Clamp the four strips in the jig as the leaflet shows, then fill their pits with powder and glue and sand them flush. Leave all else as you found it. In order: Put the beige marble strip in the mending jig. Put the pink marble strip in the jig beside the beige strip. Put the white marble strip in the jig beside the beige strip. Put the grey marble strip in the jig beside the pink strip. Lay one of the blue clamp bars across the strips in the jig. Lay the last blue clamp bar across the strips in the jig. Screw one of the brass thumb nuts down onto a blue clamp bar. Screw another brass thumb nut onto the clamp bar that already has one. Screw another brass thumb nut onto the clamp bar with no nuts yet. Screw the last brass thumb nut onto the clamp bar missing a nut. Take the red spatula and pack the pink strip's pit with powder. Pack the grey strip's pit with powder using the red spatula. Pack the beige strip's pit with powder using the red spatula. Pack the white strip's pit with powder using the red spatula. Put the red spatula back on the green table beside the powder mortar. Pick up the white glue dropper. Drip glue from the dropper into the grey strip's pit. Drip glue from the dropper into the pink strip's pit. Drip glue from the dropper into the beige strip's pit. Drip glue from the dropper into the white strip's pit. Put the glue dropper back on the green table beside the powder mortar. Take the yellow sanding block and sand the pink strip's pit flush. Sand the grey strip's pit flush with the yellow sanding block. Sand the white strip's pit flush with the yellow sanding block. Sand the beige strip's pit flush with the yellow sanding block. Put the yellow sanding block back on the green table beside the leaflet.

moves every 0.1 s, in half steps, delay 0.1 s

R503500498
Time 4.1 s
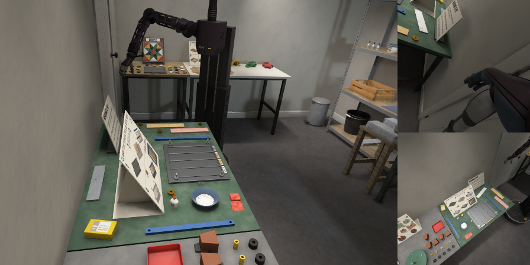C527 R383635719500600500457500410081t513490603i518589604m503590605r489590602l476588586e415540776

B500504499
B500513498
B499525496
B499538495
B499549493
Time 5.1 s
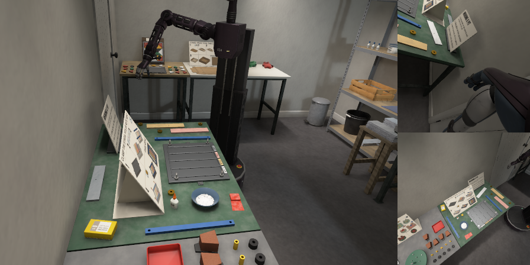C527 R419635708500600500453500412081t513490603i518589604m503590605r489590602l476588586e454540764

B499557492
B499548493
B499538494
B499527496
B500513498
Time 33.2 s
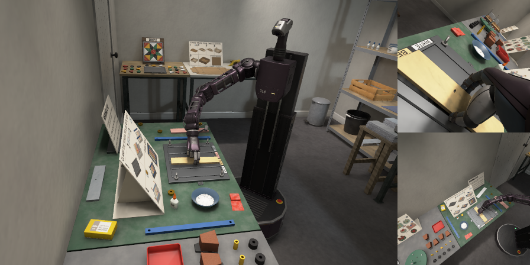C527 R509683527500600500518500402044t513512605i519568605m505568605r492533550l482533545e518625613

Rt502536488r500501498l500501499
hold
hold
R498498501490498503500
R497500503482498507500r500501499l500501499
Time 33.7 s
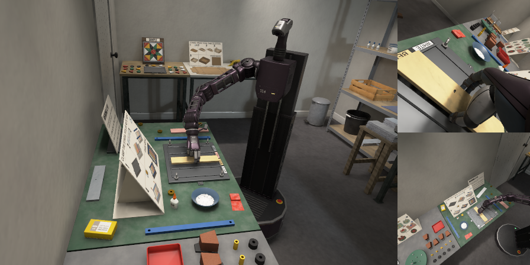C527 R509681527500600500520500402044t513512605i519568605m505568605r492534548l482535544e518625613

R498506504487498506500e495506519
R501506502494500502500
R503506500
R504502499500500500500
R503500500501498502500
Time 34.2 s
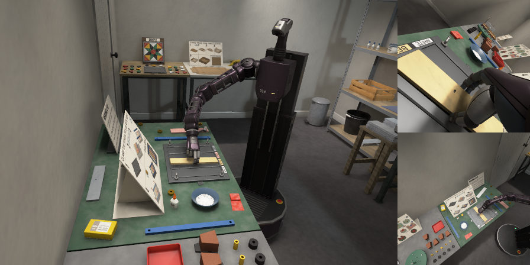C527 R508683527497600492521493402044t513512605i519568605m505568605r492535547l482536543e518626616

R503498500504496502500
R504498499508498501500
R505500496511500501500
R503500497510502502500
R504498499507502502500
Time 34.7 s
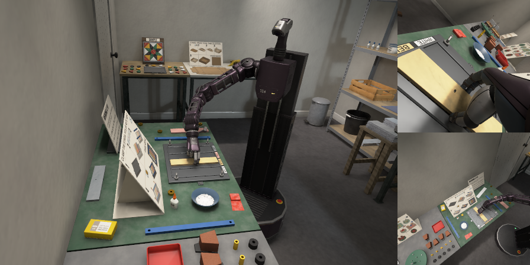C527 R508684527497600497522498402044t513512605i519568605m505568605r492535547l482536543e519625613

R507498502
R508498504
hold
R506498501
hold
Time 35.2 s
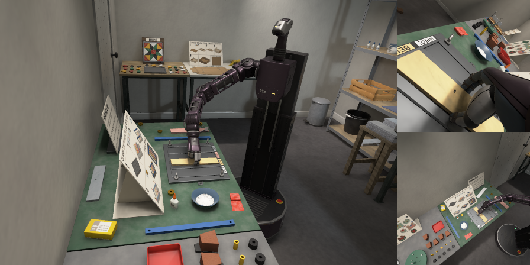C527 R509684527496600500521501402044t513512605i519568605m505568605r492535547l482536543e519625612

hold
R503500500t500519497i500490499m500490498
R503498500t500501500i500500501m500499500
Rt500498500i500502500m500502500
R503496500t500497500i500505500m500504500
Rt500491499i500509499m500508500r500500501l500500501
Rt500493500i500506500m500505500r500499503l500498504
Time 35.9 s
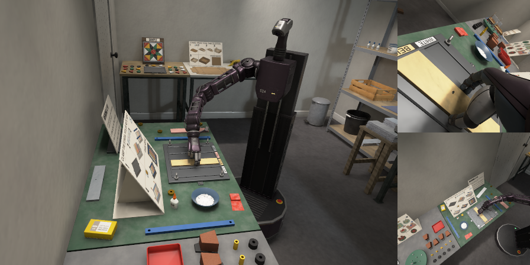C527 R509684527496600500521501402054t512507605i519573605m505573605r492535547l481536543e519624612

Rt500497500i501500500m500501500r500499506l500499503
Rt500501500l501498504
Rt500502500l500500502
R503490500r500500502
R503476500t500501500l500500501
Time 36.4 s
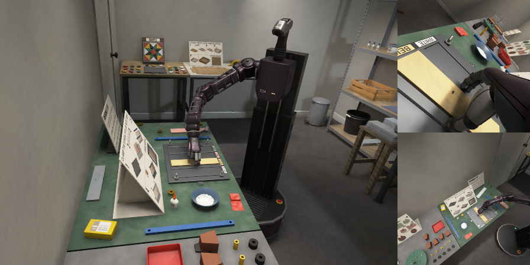C527 R509684527496600500521501402057t512504604i520574605m505574605r492534553l482534547e519624612

R501458502r500500502l501499503
R501444502
R501444502l500500501
R503454500
R503472500
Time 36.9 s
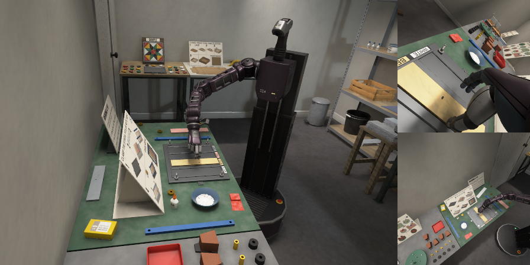C527 R509672527496600500521501402057t512505604i520574605m505574605r492534555l482533550e515619614

R503486500l500499500
hold
hold
B500500499
B500500490
B500500473
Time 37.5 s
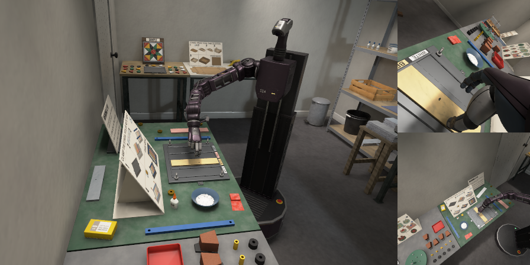C527 R508670528496600500520501402057t512505604i520574605m505574605r492534555l482532550e515619615

B500500455
B500500443
B500500439
B500500441
B500500452
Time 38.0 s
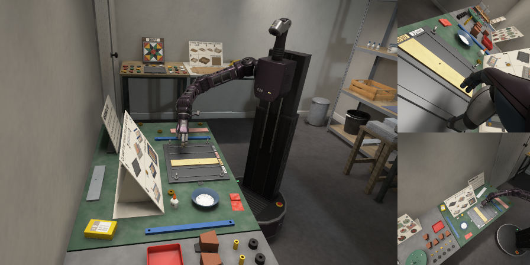C527 R491670550496600501503501400056t512505604i520574605m505574605r492534555l482532550e513619632

B500500470
B500500488
hold
hold
hold
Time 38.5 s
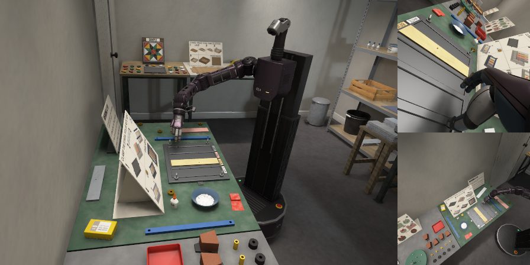C527 R485670560496600501495501400056t512505604i520574605m505574605r492534555l482532550e513619643

hold
R507496518500498500500t500499500i500501500m500501500
R513494539500494500500t500497500i500504500m500503500
R517492567498492499500
R522490588500490497500t500497500m500503500
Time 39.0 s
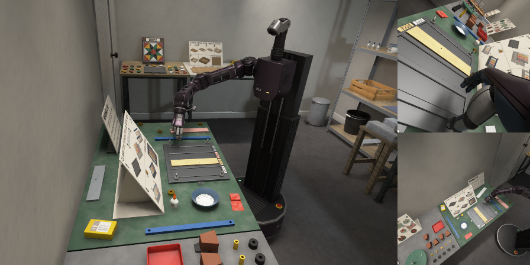C527 R487670565496600501498501400060t512503605i520576606m505575605r492534555l482532550e513619647

R525494601500488497500
R527498605500486497500
R527502605500486497500
R527506605501488496500
R526512606502488497500
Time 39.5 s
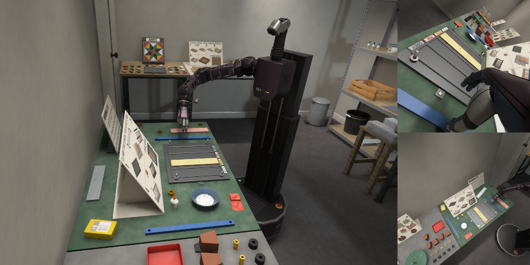C527 R493669591497600499509500400064t512501605i520577605m505578605r492534555l482532550e514616672

R526516603501486498500
R525520598500486497500
R522520588501488496500
R518518570502492497500
R512512544501494498500
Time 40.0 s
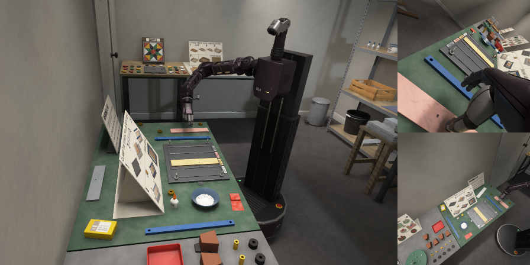C527 R498673616499600500519500402064t512501605i520577605m505578605r492534555l482532550e521610692

R508506523
hold
hold
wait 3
R501500496
hold
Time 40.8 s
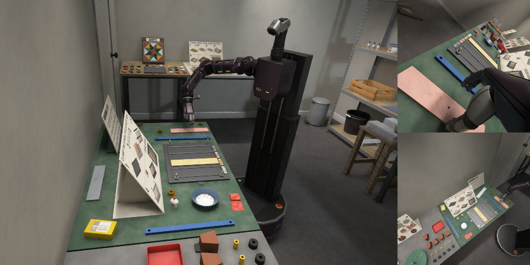C527 R499675620500600500521500402064t512501605i520577605m505578605r492534555l482532550e522608696

hold
hold
R503518500
R503540500
R503554500
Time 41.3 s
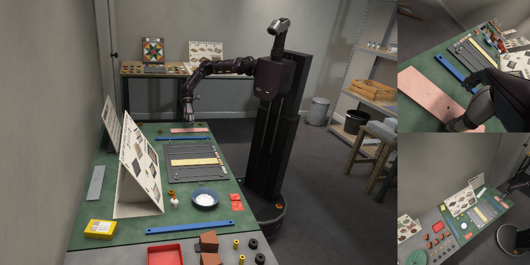C527 R499677620500600500521500402064t512501605i520577605m505578605r492534555l482532550e522610695

R503556500e498522486
R501546498
R500530500
R503514500
hold
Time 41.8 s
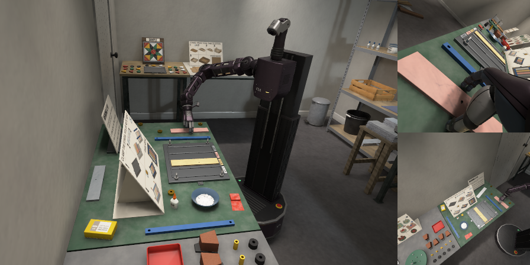C527 R499688620500600500521500402064t512501605i520577605m505578605r492534555l482532550e522614692

hold
Rt500505500i500496500m501495500
hold
Rt500505500i500496500
Rt500505500i500496500m500495500
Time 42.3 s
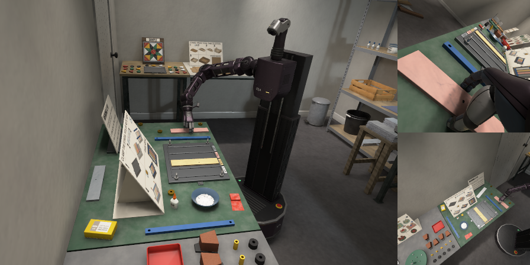C527 R500689620500600500521500402056t512506605i520574605m506574605r492534555l482532550e522614692

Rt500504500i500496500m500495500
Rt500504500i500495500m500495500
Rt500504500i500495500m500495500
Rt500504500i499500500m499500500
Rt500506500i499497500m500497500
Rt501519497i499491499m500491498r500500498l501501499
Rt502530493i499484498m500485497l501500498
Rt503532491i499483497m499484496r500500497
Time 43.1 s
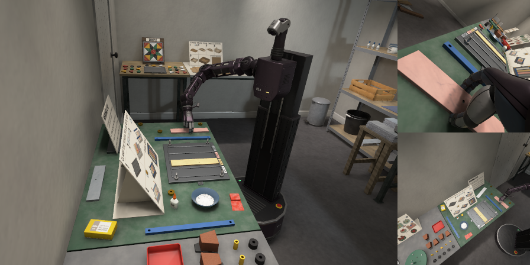C527 R500689620500600500521500402045t512512604i520569605m506569605r492534554l482533549e522614692

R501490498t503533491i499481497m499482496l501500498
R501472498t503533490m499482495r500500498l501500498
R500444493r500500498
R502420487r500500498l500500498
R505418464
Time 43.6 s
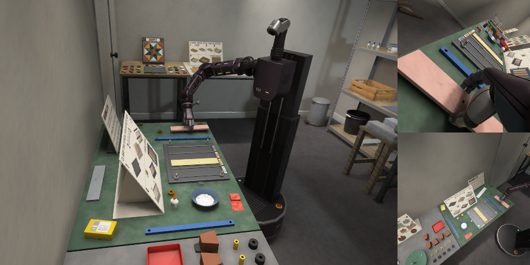C527 R499679619500600500521500402044t513512605i520568605m505568605r492534551l483533546e522610694

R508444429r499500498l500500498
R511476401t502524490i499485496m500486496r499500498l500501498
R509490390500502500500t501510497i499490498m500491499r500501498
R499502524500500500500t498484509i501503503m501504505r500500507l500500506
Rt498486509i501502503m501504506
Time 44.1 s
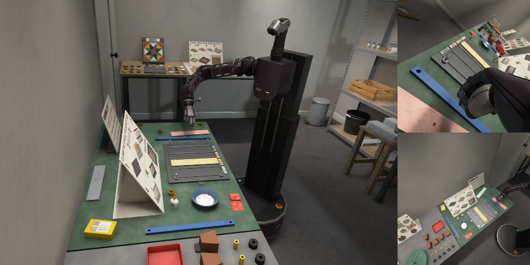C527 R501672604500600501521501402000t515543598i519549604m505547601r492534549l482533545e518613686

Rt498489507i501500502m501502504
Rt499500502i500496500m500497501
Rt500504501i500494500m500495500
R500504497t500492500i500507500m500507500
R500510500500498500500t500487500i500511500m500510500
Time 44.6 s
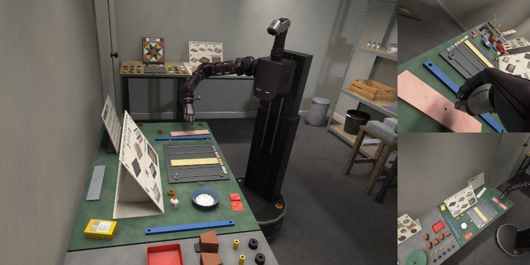C527 R500672610500600500521500402004t513533605i520548606m506549605r492534556l482533550e520611690

R502518501500496500500t500492500i500505500m500505500
R503522500500494500500t500486500i500512500m500512500
R501522498500494500500t500494500i500505500m500505500
R502520497502494501500t500483500i500516500m500516500
R501516498502496501500t500483500i500516500m500516500
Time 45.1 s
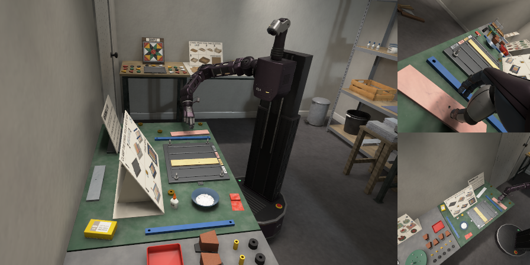C527 R500677610500600500525500403033t513517605i520562606m506562606r492534556l482533550e520613689

Rt500486499
R503502500
Ri500502499
Rt500499500
R501500498
R501508498500498500500
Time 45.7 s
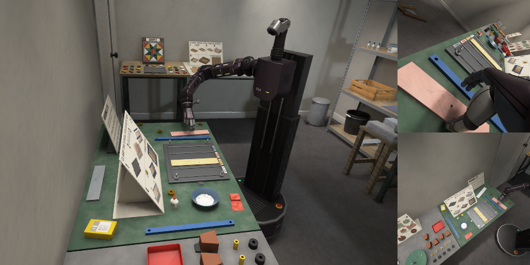C527 R500679610500600500526501404064t513501604i520577605m506578606r492534556l482533550e520614688

R502522501
R503534502
R503540502
R503534500
R503524500
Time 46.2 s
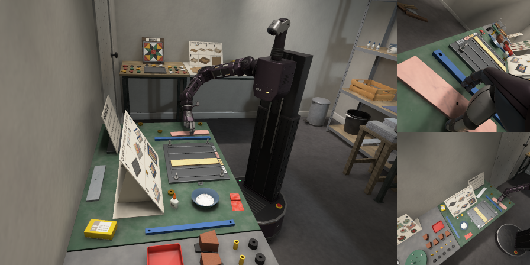C527 R500686611500600500527500404064t512501605i520578605m506578606r492534556l482533550e520618686

R501514498
hold
hold
Rt500502500i500496500m500498500
Rt500505500i500494500m500495500
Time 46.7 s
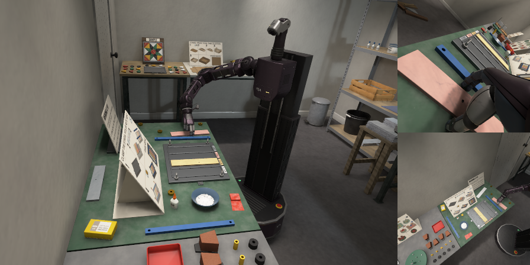C527 R500689611500600500527500404063t512501605i520577605m506577605r492534556l482533550e520619686

Ri500494500
Rt500505500i500494500m500495500
Rt500505500i500494500m500495500
Ri500494500m500495500
Rt500504500i499500500m500495500
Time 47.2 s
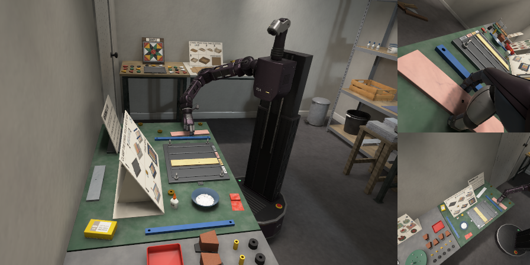C527 R500689610500600500527500404049t513508605i520569605m506571605r492534556l482533550e520619686

R502500501t500499500m500495500
Rm500495500
Rt500503500i500498500m500499500
Rt501517498i500492500m499493499r500500498l500500499
Rt502529494i499486498m499488497l500500498
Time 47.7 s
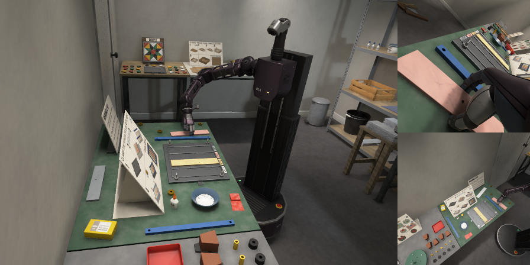C527 R500689611500600500527500404048t513509605i520569605m506569605r492534556l482533550e520619686

Rt503533491i499483497m499484495r500500497
Rm500484496l501500498
R501494498t503533491i499481497m500482496r500500498l501500498
R501476498r500500498
R502452497r500500498l500500498
R504424488
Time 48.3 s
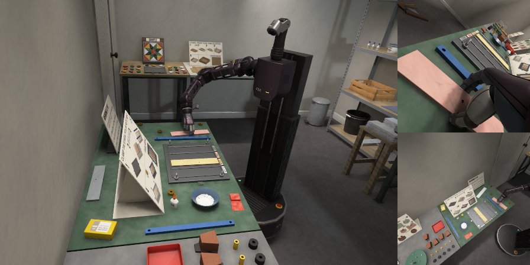C527 R500687611500600501527501404044t513511605i520567605m506568605r492534552l483533547e520619686

R504414468t503534490m499483495r500500498l500500498e487468498
R506434435500502500500e481490466
R508466404500504500500e476514435
R510484388500504500500r500501498l500501499
R510488386500504500500
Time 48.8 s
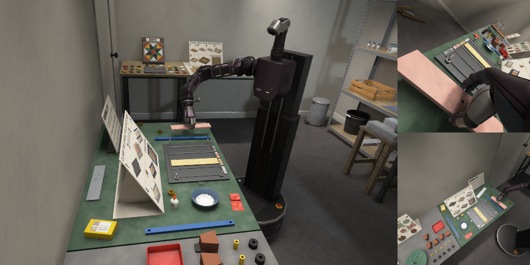C527 R501672596500600501526501403044t513511605i520567605m505567605r492533549l482533545e515617676

R510492388500504500500
R510494388499504502500
R510498388499504502500
R510500388499504502500r500501499l500501499
R512504390499504502500
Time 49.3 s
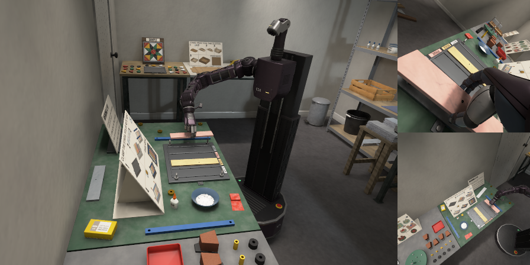C527 R503671570500600501523501403044t513511605i520567605m505567605r492534548l482534544e513621655

R512508392499504502500
R511516404499504502500
R509526424
R504534458499502502500
R502532487
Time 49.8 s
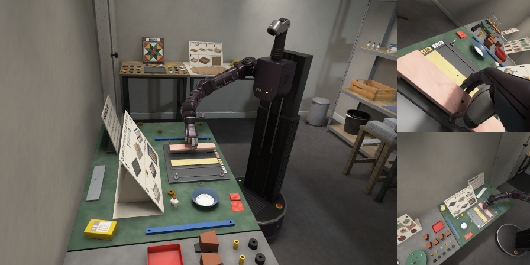C527 R505676544500600501520501402044t513511605i520567605m505567605r492535547l482535543e520624627

R502520501
hold
hold
hold
hold
hold
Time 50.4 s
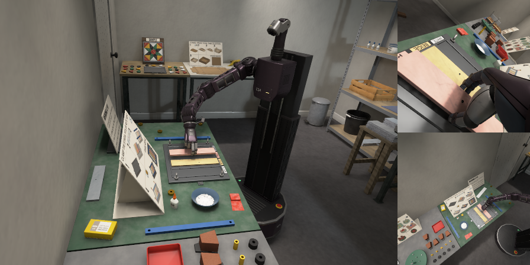C527 R505680543500600501519501402044t513511605i520567605m505567605r492535547l482535543e521626627

R503496502
hold
hold
R503496500
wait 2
R502498501497500500500
R502500501493500502500e496500512
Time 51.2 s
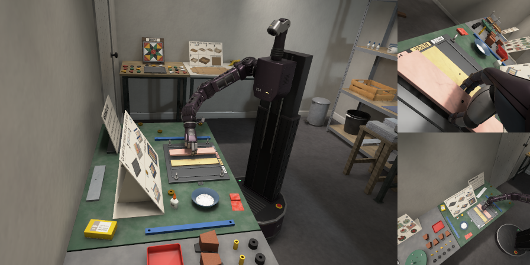C527 R505680543500600500519501402044t513511605i520567605m505567605r492535547l482535543e521626627

R500504503489502504500
R500506503486502505500
R502510504
R502510501496500502500
R504508498
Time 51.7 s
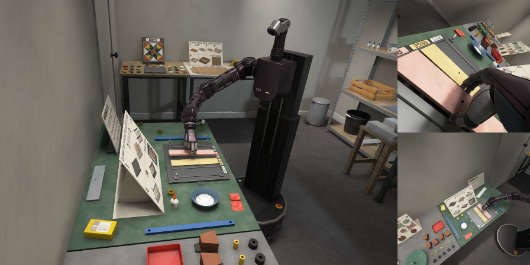C527 R504682544497600493519493402044t513511605i520567605m505567605r492535547l482535543e520628631

hold
R503498500502498501500
R502498501504496501500
R503498500507498500500
R504500498510500503500
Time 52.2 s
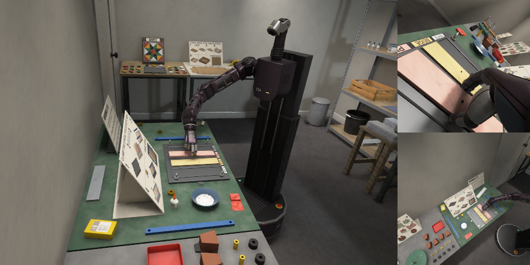C527 R505683544497600494520495402044t513511605i520567605m505567605r492535547l482535543e521628629

R505500496510502503500
R505500496509502502500
R506498499
R508498503
R508498503
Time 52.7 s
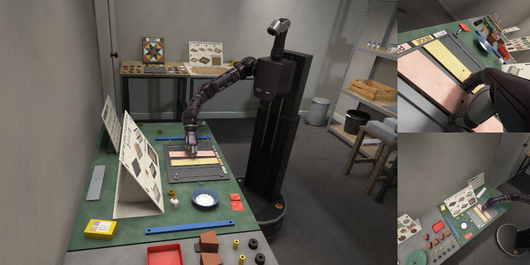C527 R505684543496600501519502402044t513511605i520567605m505567605r492535547l482535543e521627627

hold
hold
R503496500t502531492i498483497m500485496r499501500
R503498500t501514498i499493499m500493498
R503496500t500499500i500501500m500501500r500499500
Rt500498500i500503500m500503500r501499500
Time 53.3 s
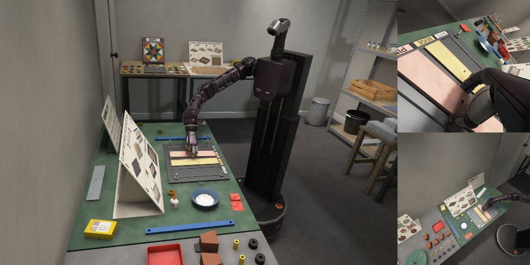C527 R506684544496600501519502402045t513510605i520567605m506568605r491536547l482535543e521627627

Rt500496500i500505500m500505500
Rt500492500i500507500m500507500r500500502l500500501
Rt500495500i500503500m500504500r500499505l500499503
Rt500498500m500501500
Rt500501500l500498504
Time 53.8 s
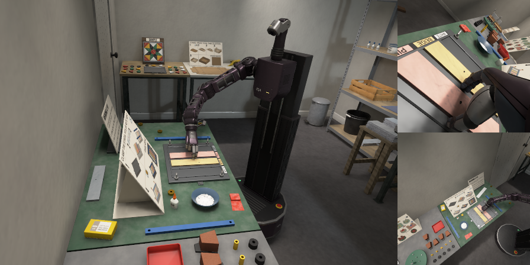C527 R506684544496600501519502402059t513503605i520574605m506575605r492534549l482535544e521627627

R503490500r499500502l500500503
R503476500t500501500r499500503l501499504
R502458501r500500502l500500501
R503444500t500501500r500500502l500500501
R503442500l500500501
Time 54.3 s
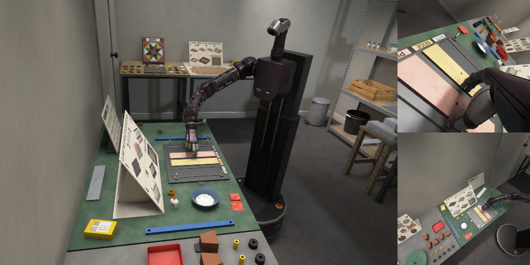C527 R506679544496600501519502402057t513504605i520574605m506574605r492534554l482533549e520625628

R503454500
R503470500
hold
hold
hold
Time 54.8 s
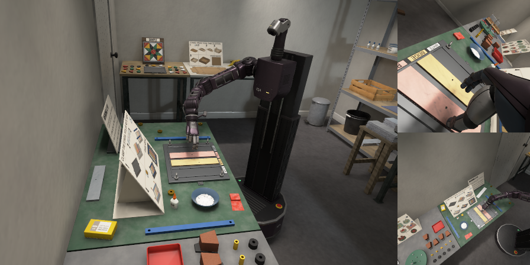C527 R506670544496600501519502402057t513505605i520574605m506574605r492534555l482533550e517621629

B503500505
B510502518
R501500498 B520504536
B528506552
B533507560
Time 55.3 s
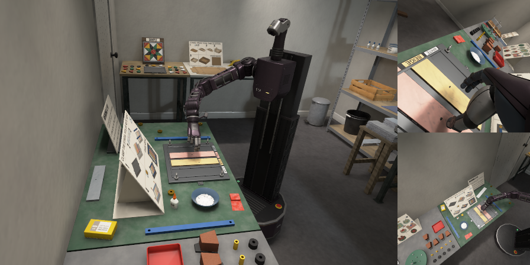C527 R510669532496600500526501403057t513505605i520574605m506574605r492534555l482533550e514621614

B534507561
B530506553
B521504539
B510502520
hold
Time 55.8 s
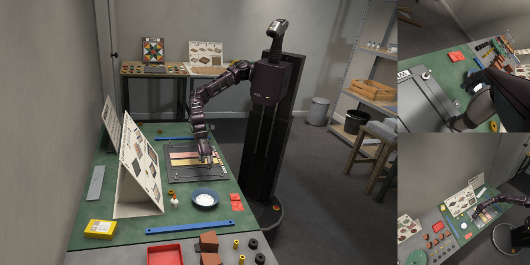C527 R522670498496600500543502410056t513505605i520574605m506574605r492534555l482533550e511621585

hold
hold
hold
hold
hold
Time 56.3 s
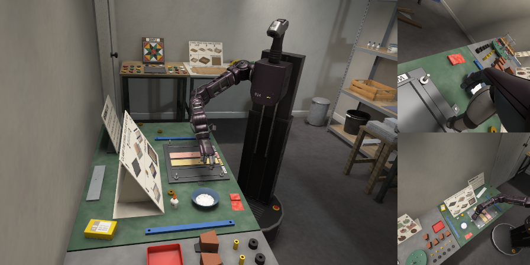C527 R522670499496600500543502410056t513505605i520574605m506574605r492534555l482533550e511621585

hold
hold
hold
R495492507500506500500t500499500i500501500m500501500
R486484514500514500500t500498500i500503500m500502500
